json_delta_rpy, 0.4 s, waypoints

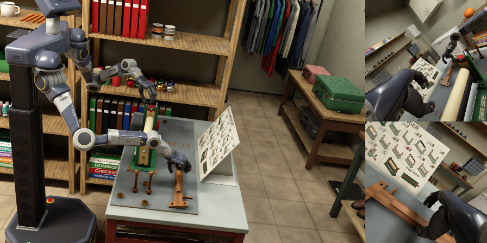R 695 -205 92, 15 11 -98, 98 8 16, 55, tips 15 12 124, 23 82 125, 6 82 125, -10 40 66, -22 39 60. L 495 146 280, 31 -23 -92, -72 58 -38, 41, tips 15 -19 124, 23 -74 125, 6 -74 125, -10 -40 66, -21 -40 59. Base. Camera 585 -1648 1114, 6 89 -46, 99 1 14

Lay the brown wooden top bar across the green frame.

{"right": {"position": {"x": 9.6, "y": 4.8, "z": -14.3}, "rotation": {"roll": 0.5, "pitch": -1.2, "yaw": -4.1}, "thumb": {"thumb_x": 0.1, "thumb_y": -0.4, "thumb_z": 0.0}, "index": {"index_x": 0.0, "index_y": 0.2, "index_z": 0.0}, "middle": {"middle_x": 0.0, "middle_y": 0.6, "middle_z": 0.0}, "ring": {"ring_x": 0.0, "ring_y": 0.1, "ring_z": 0.1}, "little": {"little_x": 0.2, "little_y": 0.0, "little_z": 0.1}}, "left": {"position": {"x": -9.3, "y": 139.2, "z": 9.5}, "rotation": {"roll": -7.4, "pitch": -8.5, "yaw": 26.6}, "thumb": {"thumb_x": 0.1, "thumb_y": -0.1, "thumb_z": 0.0}, "index": {"index_x": 0.0, "index_y": -0.1, "index_z": 0.0}, "middle": {"middle_x": 0.0, "middle_y": 0.2, "middle_z": -0.1}, "little": {"little_x": 0.2, "little_y": 0.0, "little_z": 0.1}}, "base": {"forward": 0.1, "left": 0.1, "turn_left": 0.0}}
